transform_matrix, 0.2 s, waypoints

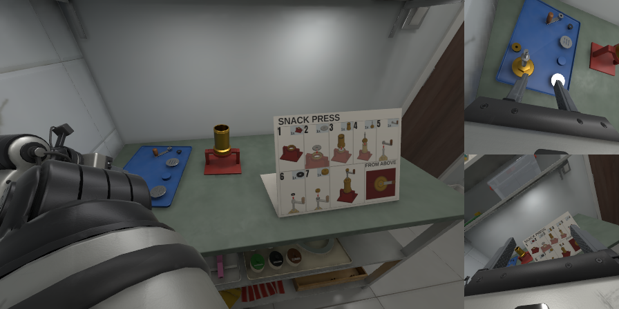R 407 -125 1218, 68 73 -7, 68 -66 -31, 110. L 62 549 908, 45 41 -80, 79 -60 14, 52. Base. Head 50 36. Camera 96 67 1232, 52 62 -59, 76 -64 0
right matrix: 0.269 0.682 0.680 0.407 -0.161 -0.665 0.729 -0.125 0.950 -0.306 -0.069 1.218; gripper: 0.110
left matrix: 0.423 0.788 0.448 0.062 0.690 -0.600 0.405 0.549 0.588 0.138 -0.797 0.908; gripper: 0.052
base: 0.000 0.000 0.000
head: 0.871 0.627

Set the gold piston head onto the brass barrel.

right matrix: 0.269 0.682 0.680 0.407 -0.160 -0.665 0.729 -0.124 0.950 -0.305 -0.070 1.218
left matrix: 0.330 0.893 0.305 0.047 0.797 -0.437 0.417 0.573 0.506 0.105 -0.856 0.893
head: 0.868 0.627
